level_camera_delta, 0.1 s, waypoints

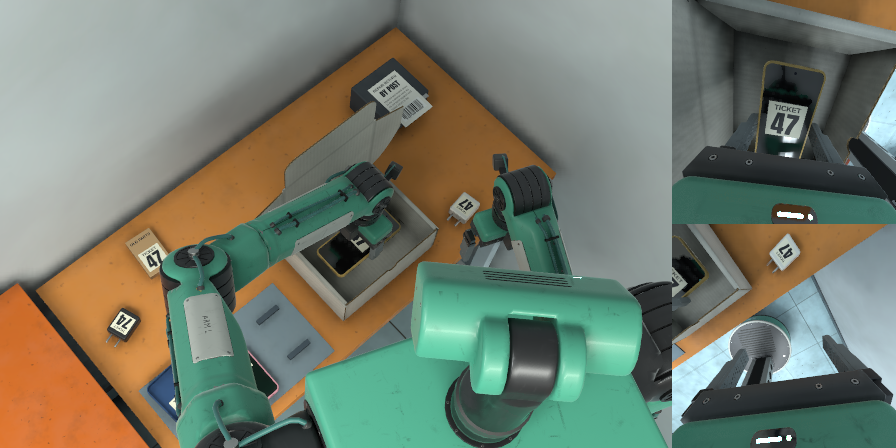R 342 1463 634, 0 100 0, 94 0 34, 110. L 104 1564 685, 1 100 0, 67 0 -74, 74. Base. Camera 1629, 3 91 42, 100 -4 0

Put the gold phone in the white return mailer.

R500500500500500500500 L501545499500500499494 B500500500
